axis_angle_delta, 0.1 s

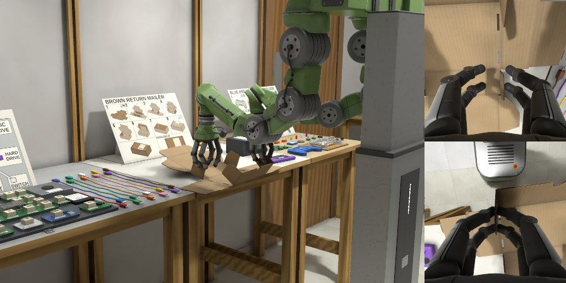R 434 -95 55, -20 4 -98, 4 100 4, 0, tips 18 -4 146, 18 8 146, -18 8 145, -18 -4 145. L 536 119 62, 0 0 -100, -1 100 0, 35, tips 18 25 146, 18 -25 147, -18 -26 146, -18 25 146. Base. Camera -755 1527 500, 66 -73 -18, -74 -67 0

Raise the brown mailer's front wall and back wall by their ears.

right position: 0.0 0.0 -0.1; rotation: -0.24 0.97 0.00 0.4; gripper: 0.0; thumb: 0.0 3.0 -2.1; index: 0.0 -4.3 -3.4; middle: 0.0 -3.9 -3.0; ring: 0.0 3.8 -3.0
left position: -0.1 0.4 -0.1; rotation: 0.00 0.06 1.00 1.0; gripper: 3.4; thumb: 0.0 0.0 0.0; index: 0.0 0.0 0.0; middle: 0.0 0.0 0.0; ring: 0.0 0.0 0.0
base: 0.0 0.0 0.0
